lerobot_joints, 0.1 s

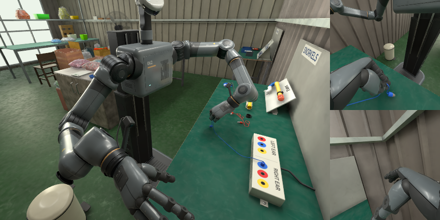R joints -14 45 31 103 -102 35 -154, 557 -455 243, 69 50 -52, 70 -64 32, 96, tips 17 -13 122, 29 106 123, 6 107 125, -18 107 121. L joints 83 57 -104 88 -43 73 107, 414 110 84, -37 27 -89, 37 92 13, 0, tips 12 -41 123, 23 -43 122, 6 -45 63, -14 -43 57. Torso joints 630. Base. Camera 651 -610 559, -53 67 -51, 79 62 0
{"right_j1.pos": -14.1, "right_j2.pos": 45.4, "right_j3.pos": 31.0, "right_j4.pos": 103.0, "right_j5.pos": -101.9, "right_j6.pos": 35.0, "right_j7.pos": -154.1, "right_grip.pos": 100, "right_thumb_x.pos": 16.8, "right_thumb_y.pos": -12.7, "right_thumb_z.pos": 121.9, "right_index_x.pos": 29.1, "right_index_y.pos": 106.0, "right_index_z.pos": 123.5, "right_middle_x.pos": 5.6, "right_middle_y.pos": 107.0, "right_middle_z.pos": 124.6, "right_ring_x.pos": -18.0, "right_ring_y.pos": 106.8, "right_ring_z.pos": 121.1, "left_j1.pos": 83.0, "left_j2.pos": 56.5, "left_j3.pos": -103.9, "left_j4.pos": 88.2, "left_j5.pos": -43.3, "left_j6.pos": 72.9, "left_j7.pos": 106.7, "left_grip.pos": 0, "left_thumb_x.pos": 12.4, "left_thumb_y.pos": -40.7, "left_thumb_z.pos": 122.7, "left_index_x.pos": 23.2, "left_index_y.pos": -43.2, "left_index_z.pos": 122.3, "left_middle_x.pos": 5.6, "left_middle_y.pos": -44.7, "left_middle_z.pos": 63.4, "left_ring_x.pos": -13.5, "left_ring_y.pos": -42.7, "left_ring_z.pos": 56.6, "t1.pos": 629.8, "forward.pos": 0.0, "left.pos": 0.0, "turn_left.pos": 0.0}

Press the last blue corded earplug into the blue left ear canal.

{"right_j1.pos": -14.1, "right_j2.pos": 45.3, "right_j3.pos": 31.0, "right_j4.pos": 103.0, "right_j5.pos": -101.8, "right_j6.pos": 35.0, "right_j7.pos": -154.2, "right_grip.pos": 100, "right_thumb_x.pos": 16.8, "right_thumb_y.pos": -12.7, "right_thumb_z.pos": 121.9, "right_index_x.pos": 29.1, "right_index_y.pos": 105.9, "right_index_z.pos": 123.5, "right_middle_x.pos": 5.6, "right_middle_y.pos": 107.0, "right_middle_z.pos": 124.6, "right_ring_x.pos": -18.0, "right_ring_y.pos": 106.8, "right_ring_z.pos": 121.1, "left_j1.pos": 82.4, "left_j2.pos": 49.7, "left_j3.pos": -104.2, "left_j4.pos": 81.3, "left_j5.pos": -43.1, "left_j6.pos": 74.7, "left_j7.pos": 105.2, "left_grip.pos": 0, "left_thumb_x.pos": 18.4, "left_thumb_y.pos": -50.4, "left_thumb_z.pos": 119.8, "left_index_x.pos": 22.7, "left_index_y.pos": -36.7, "left_index_z.pos": 119.7, "left_middle_x.pos": 5.6, "left_middle_y.pos": -44.7, "left_middle_z.pos": 63.3, "left_ring_x.pos": -13.4, "left_ring_y.pos": -42.7, "left_ring_z.pos": 56.0, "t1.pos": 629.8, "forward.pos": 0.0, "left.pos": 0.0, "turn_left.pos": 0.0}
